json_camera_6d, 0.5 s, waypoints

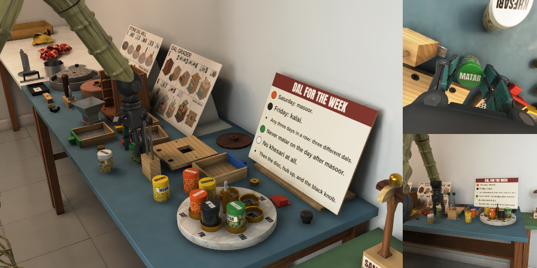R -224 47 1618, 5 91 41, -61 -30 73, 57. Base. Camera 757, -4 -91 -41
{"arm": {"position": [-0.224, 0.047, 1.618], "rotation": [-0.789, 0.285, -0.543, -0.612, -0.299, 0.732], "gripper": 0.057}, "base": [0.000, 0.000, 0.000]}

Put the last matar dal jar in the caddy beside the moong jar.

{"arm": {"position": [-0.225, 0.030, 1.611], "rotation": [-0.789, 0.286, -0.543, -0.612, -0.299, 0.732], "gripper": 0.041}, "base": [0.000, 0.000, 0.000]}
